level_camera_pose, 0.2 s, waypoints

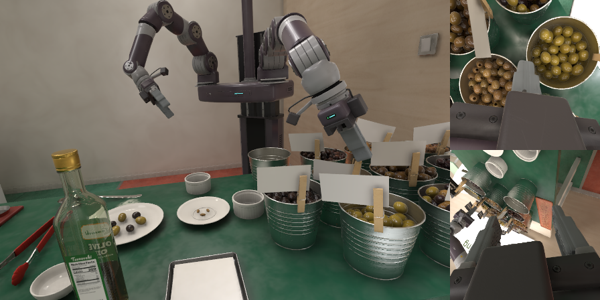R -223 105 920, 60 68 -42, -7 57 82, 72. L 270 173 481, 47 87 -15, -56 16 -81, 0. Camera 376, -2 29 96, 100 7 0
R444526480560568458493557582072 L568543370547587485444516419000

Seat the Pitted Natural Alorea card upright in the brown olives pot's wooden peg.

L568544370546587486444517419000
